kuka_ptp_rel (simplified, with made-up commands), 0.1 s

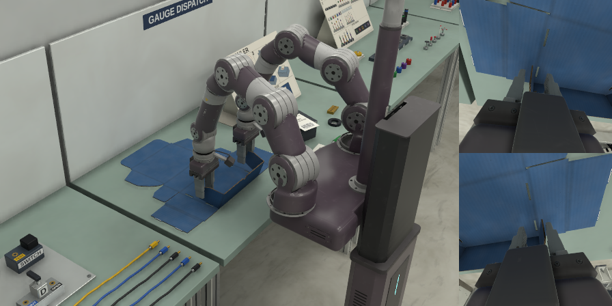R joints -8 34 27 94 0 25 5, 445 -132 61, -1 0 -100, 6 -100 0, 42. L joints -12 31 31 96 2 23 15, 427 111 59, -1 -1 -100, 8 -100 1, 42. Torso joints 734. Base. Camera -586 1309 1174, 52 -67 -53, -79 -62 2

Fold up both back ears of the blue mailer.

R: PTP_REL {A1 -0.01, A2 -0.58, A3 -0.08, A4 0.38, A5 -0.01, A6 0.26, A7 0.02}
L: PTP_REL {A1 0.01, A2 -0.58, A3 -0.11, A4 0.36, A5 0.01, A6 0.32, A7 -0.03}
